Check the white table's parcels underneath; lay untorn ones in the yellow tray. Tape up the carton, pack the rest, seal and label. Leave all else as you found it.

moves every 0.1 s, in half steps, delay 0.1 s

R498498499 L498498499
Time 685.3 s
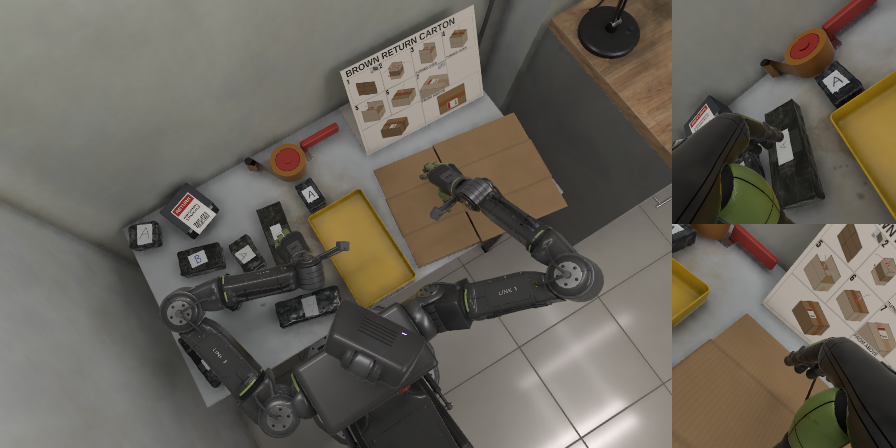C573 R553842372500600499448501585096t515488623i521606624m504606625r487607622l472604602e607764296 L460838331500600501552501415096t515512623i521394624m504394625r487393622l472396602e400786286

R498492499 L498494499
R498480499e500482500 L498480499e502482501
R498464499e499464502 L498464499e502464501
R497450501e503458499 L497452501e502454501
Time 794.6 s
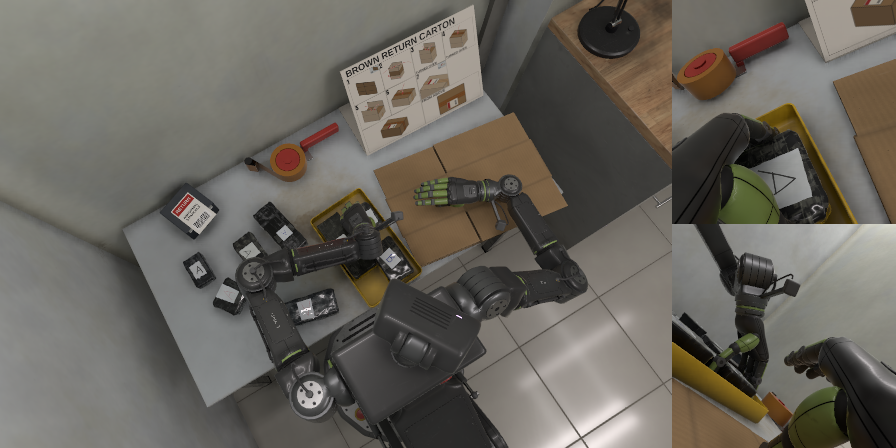C573 R549855368417555503445418484096t515486620i521606624m504606625r487607622l472604602e630841307 L504864361522597514556500417089t516505624i521395624m504406626r487406622l472405607e435810307

Lt500501500i500499499m500497499r500497500
Lt500502500i500498499m500495499r500494500l500497499
Lt500505500i500499500m500489500r500491500l500491495
Lt499503499i500501500r501492499
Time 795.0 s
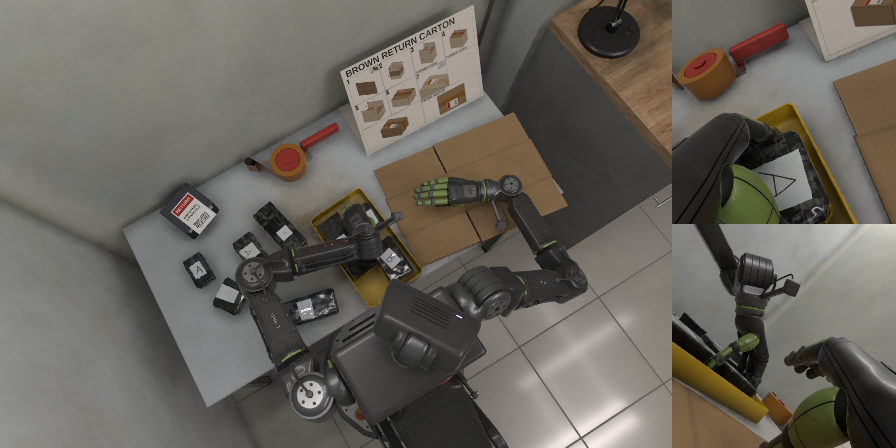C573 R549855368417555503445418484096t515486620i521606624m504606625r487607622l472604602e630841307 L504864361522597514556500417096t516512623i521393624m504402625r487401622l472402606e435810307

Lr501494499
Lt499499500
L498486499t498499501l500499499
L498470499t498499501
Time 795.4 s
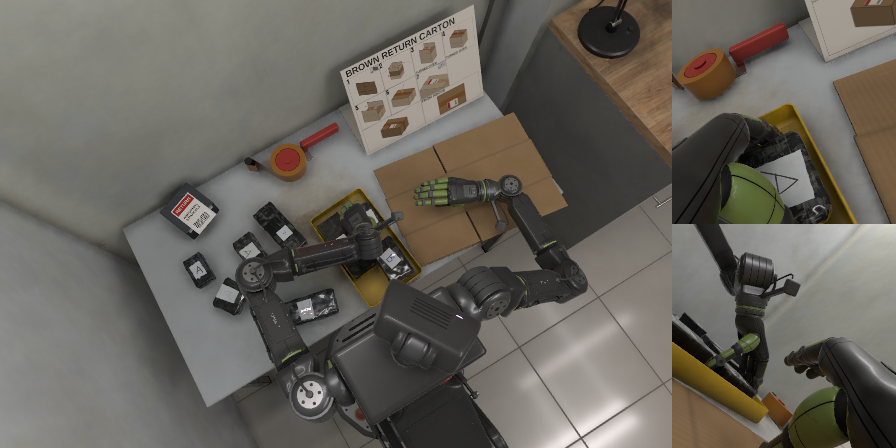C573 R549855368417555503445418484096t515486620i521606624m504606625r487607622l472604602e630841307 L504863361522597514556500417096t515513622i521394624m504394625r488394621l472396603e435810307

L498446499t500499501
L498428499
L498432499e497458505
L498450499
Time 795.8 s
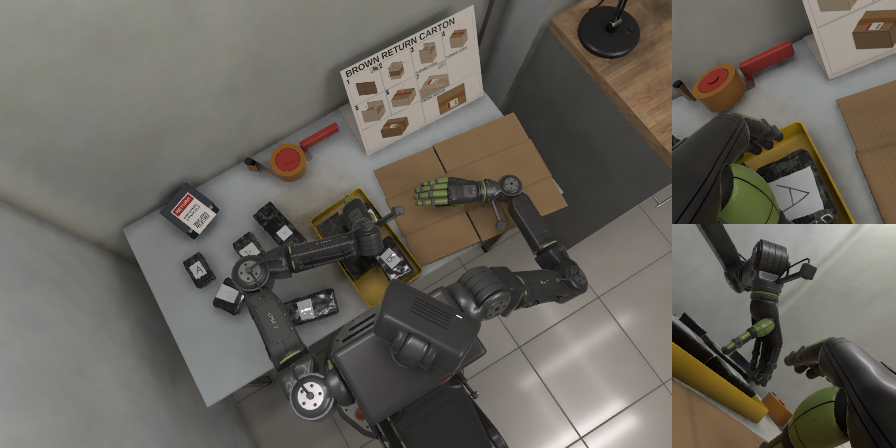C573 R549855368417555503445418484096t515486620i521606624m504606625r487607622l472604602e630841307 L504851360522596514556500417096t514512623i521394624m504394625r488393621l473399604e434805307

L500472500
hold
Rt500498500 L498498499
hold
hold
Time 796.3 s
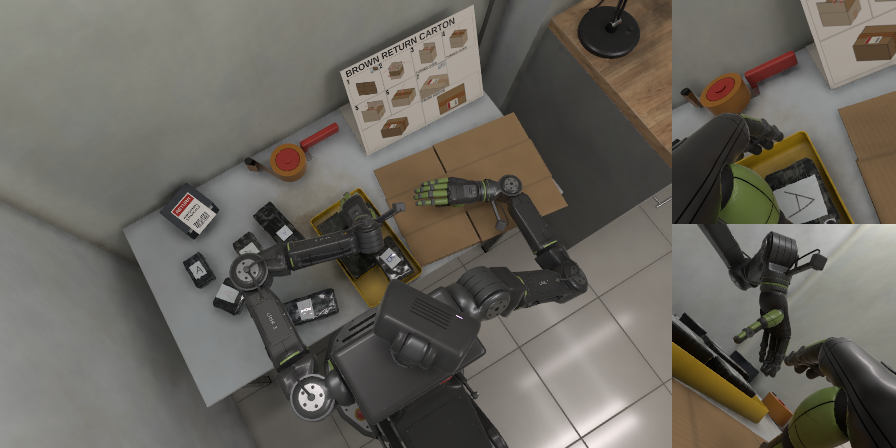C573 R549854368417555503445418484096t515486621i521606624m504606625r487607622l472604602e631841307 L504846360522597514556500417096t515512623i521394624m504394625r488393621l473399604e434800308

R498496499e497496501 L498496499e502498501
R497488498e497486501 L498486499e502488501
R497474498t500500501e497474501 L498472499e502474501
R498460499t500502502e500464500 L498462499e502462501
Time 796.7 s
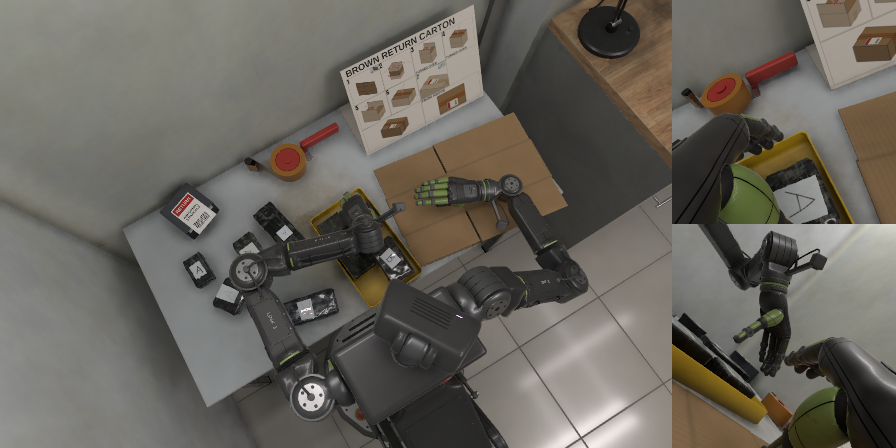C573 R549853368417556503445418484096t515485621i521606624m504606625r487607622l472604602e631840307 L504845360522597514556500417096t515512623i521394624m504394625r488393621l473399604e434799308

R498450499t500503502e500458500 L498452499e502456501
R498446499e502456501 L498446499e502454501
R498450499e500458500 L498452499e503456502
R499454497e500458500 L499456497e503458502
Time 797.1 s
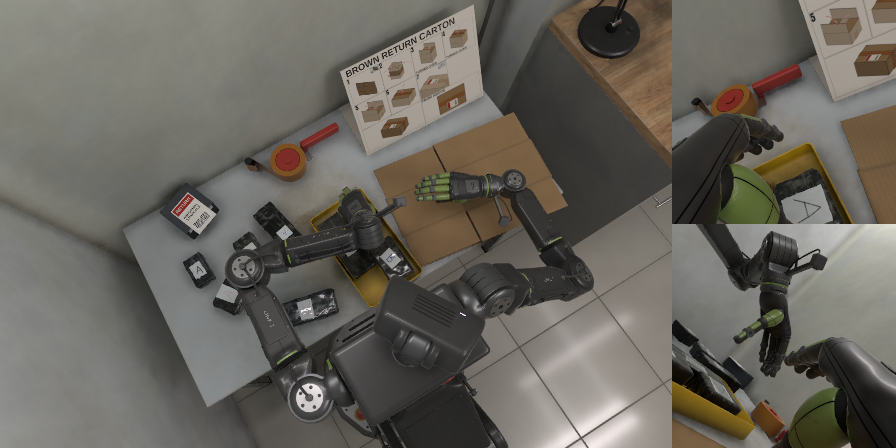C573 R548843368417555503445418484096t515487623i521606624m504606625r487607622l472604602e631831307 L504835361522597514556500417096t515512623i521394624m504394625r488393621l473399604e434790308

R499456497e500458500 L499456497e503458502
R499456497e500458500 L499456497e503458502
R498456499e500460500 L498458499e502458501
R498460499e499462502 L498460499e502462501
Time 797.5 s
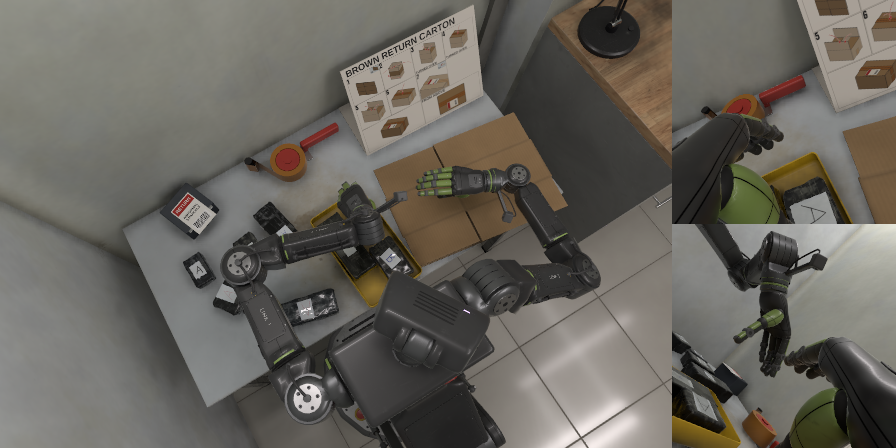C573 R548834368417555503445418484096t515488623i521606624m504606625r487607622l472604602e631822307 L504825360522597514556500417096t515512623i521394624m504394625r488393621l473399604e434781308

R499462497e500462500 L499462497e503462502
R499458497e500462500 L499458497e503460502
R499460497e500462500 L499460497e503462502
R499462497e497462501 L499462497e502464501
